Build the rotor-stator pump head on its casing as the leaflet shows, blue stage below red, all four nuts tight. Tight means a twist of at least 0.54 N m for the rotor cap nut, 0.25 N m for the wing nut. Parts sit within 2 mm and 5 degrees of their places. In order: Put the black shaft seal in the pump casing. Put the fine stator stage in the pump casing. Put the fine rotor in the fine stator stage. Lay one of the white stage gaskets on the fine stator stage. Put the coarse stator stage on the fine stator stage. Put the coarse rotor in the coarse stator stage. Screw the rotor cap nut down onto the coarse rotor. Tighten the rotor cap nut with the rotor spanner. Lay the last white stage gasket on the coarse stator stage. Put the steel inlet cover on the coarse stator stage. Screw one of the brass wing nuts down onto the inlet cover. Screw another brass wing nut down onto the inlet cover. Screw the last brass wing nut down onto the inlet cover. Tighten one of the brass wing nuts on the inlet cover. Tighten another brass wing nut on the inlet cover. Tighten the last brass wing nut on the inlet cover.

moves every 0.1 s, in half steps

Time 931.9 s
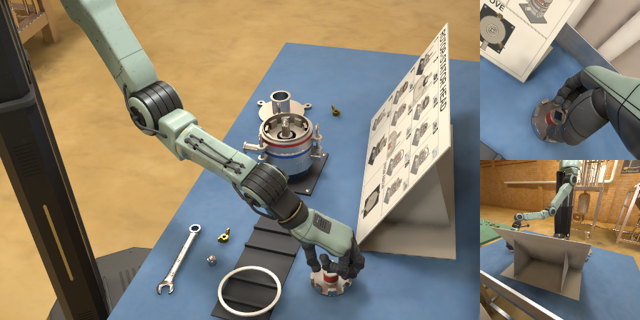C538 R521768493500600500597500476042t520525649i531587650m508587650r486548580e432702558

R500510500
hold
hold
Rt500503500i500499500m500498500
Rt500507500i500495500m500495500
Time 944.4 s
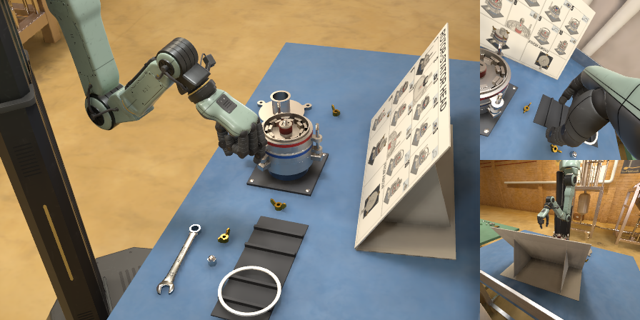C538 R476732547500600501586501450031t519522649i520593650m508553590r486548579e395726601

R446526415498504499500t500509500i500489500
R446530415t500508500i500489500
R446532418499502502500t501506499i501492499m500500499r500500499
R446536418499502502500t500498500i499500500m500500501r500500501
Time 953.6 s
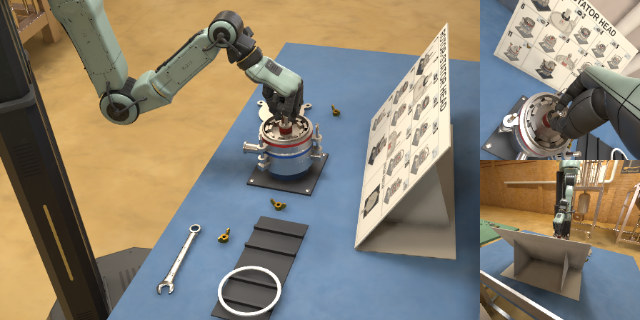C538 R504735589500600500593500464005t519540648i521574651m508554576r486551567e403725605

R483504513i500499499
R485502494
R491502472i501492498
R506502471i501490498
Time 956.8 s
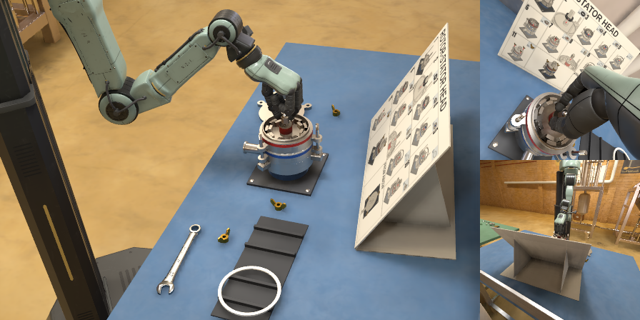C538 R502736591500600500593500464004t521540648i521575650m508552589r486549579e401726605

R490502462t499498501
R505502464
R519500479i500493499
R526500506
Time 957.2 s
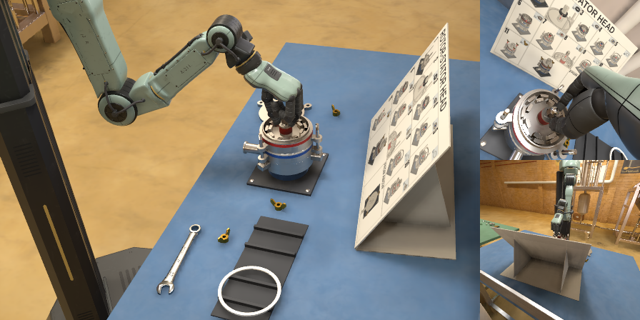C538 R504736585500600500593500464006t520538649i521574650m508552590r486549579e403725604

R525500529i500499500
R512500539t503503499i500501500
R495500536t506507499
R479500516t504507498
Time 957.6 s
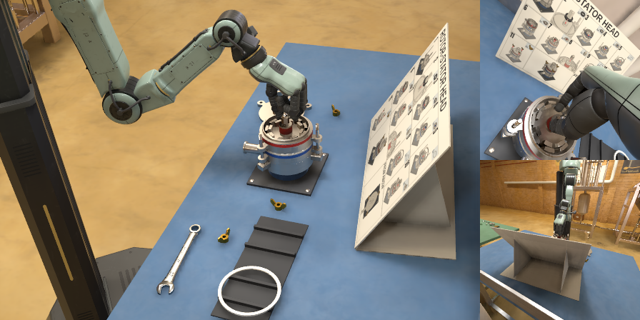C538 R506736592499600499593500464006t519538649i521573650m508552590r486549579e404725605

R470500492t501502500
R477500472
R489500463t499499501
R504502465t499499500i499494499
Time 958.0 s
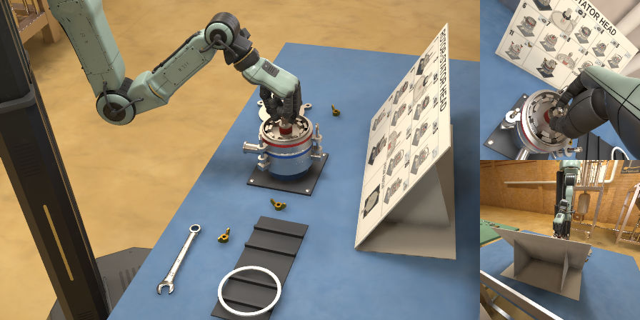C538 R502736588500600500593500464007t520539649i521579651m508552590r486549579e401726605

R519502479
R526500506
R525500529
R512500539i500501500
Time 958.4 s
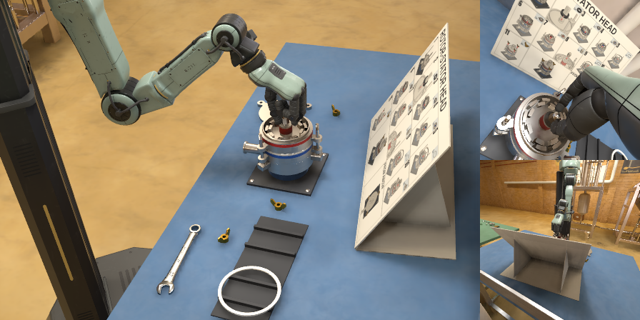C538 R506736587499600500593501464011t514533649i521573650m508552590r486549579e405725604

R495500536t506507499
R479500516t504507499
R470500492t501502500
R477500472
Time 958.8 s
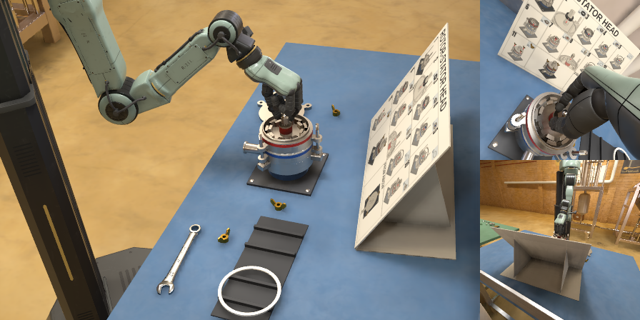C538 R503736591500600500593500464004t521540648i521575651m508552590r486549579e401726605

R490500462t499499500
R504502465i499494499
R520500482i500493498
R528500507i500497499
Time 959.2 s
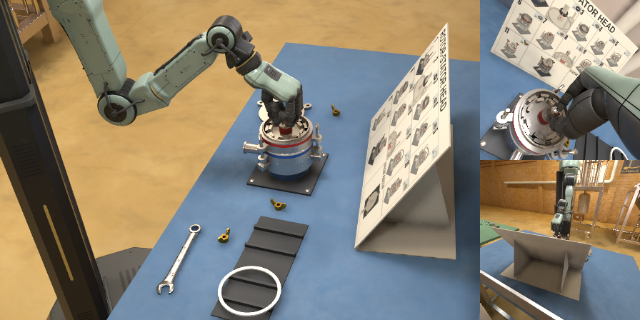C538 R504736585500600500593500464005t520539649i521573650m508552590r486549579e403725604

R525500529i500500499
R510500538i500501501
R496500535t506507499
R479500516t504507499
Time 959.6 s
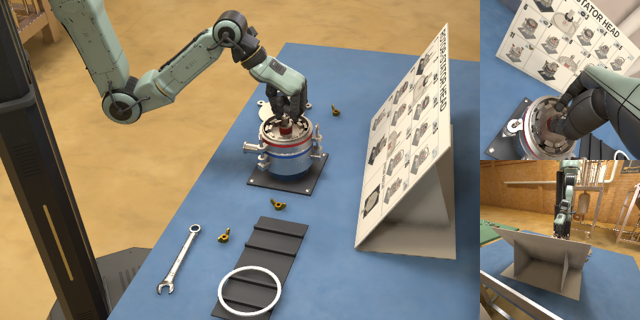C538 R506736592499600499593500464006t519538649i521574650m508552590r486549579e404725605

R469500493t501502500
R475500471
R490500462t499499500
R505502464t499499500i499495498
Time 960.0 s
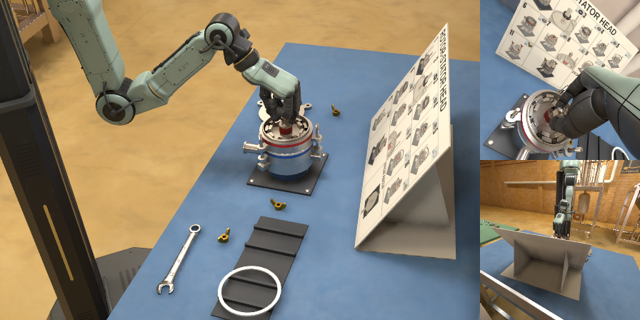C538 R502736588500600500593500464007t520540649i521579652m508552590r486549579e401726605

R518502481i500493497
R526500506
R525500529i500501500
R512500539
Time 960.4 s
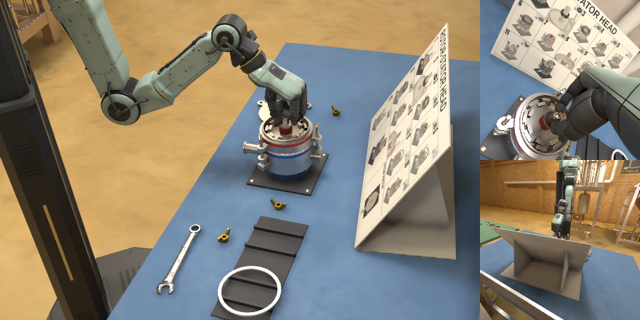C538 R506736588499600500593501464010t514533649i521572649m508552590r486549579e405725604

R496500535t506507499
R479500516t504507499
R469500493t501502500
R475498471
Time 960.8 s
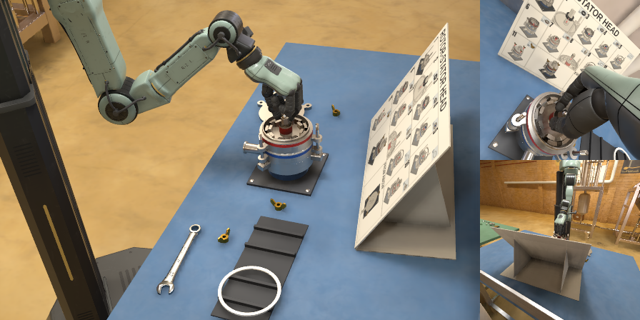C538 R502736591500600500593500464004t520540648i521575650m508552590r486549579e401726605

R490500462t499499500
R505502464t499499500i499494499
R518500478i500493499
R517500491
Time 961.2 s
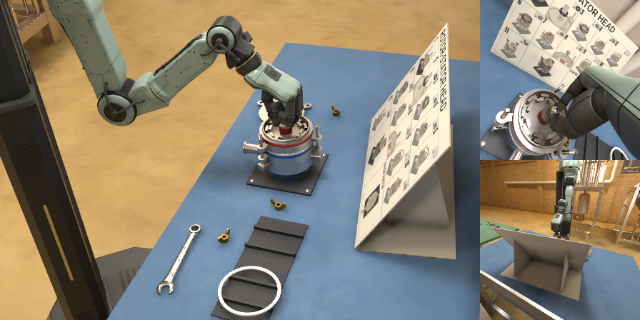C538 R503736585499600500593500464005t520539649i521574650m508552590r486549579e403725604

Ri500499500
Ri500501500
Rt501501500
R501500503
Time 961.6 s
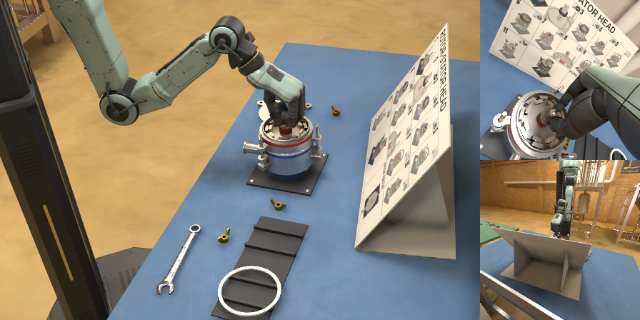C538 R504736585499600500593500464006t518538649i521573650m508552590r486549579e403725604

R511500516t502501500
R520500530
R510500538t505503499
R495500536t507508499
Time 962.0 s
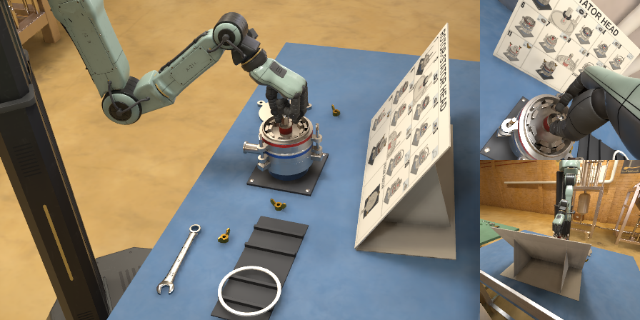C538 R506736590499600500593500464010t518534649i521573650m508552590r486549579e405725605

R479500516t505508498
R470500492t500502500
R477500472t499499500
R490502462t498498501
